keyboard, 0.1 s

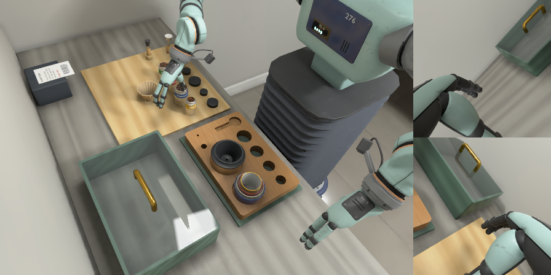R -58 651 656, 2 100 -3, -67 -1 -74, 81, tips 13 -10 103, 20 89 104, 6 89 105. L 266 529 207, 0 100 0, 85 0 53, 81, tips 13 10 103, 18 -89 104, 3 -89 105. Base. Camera 1529, 6 79 61, 100 -8 0

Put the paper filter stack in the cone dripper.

R> a17 f2 w17 e2
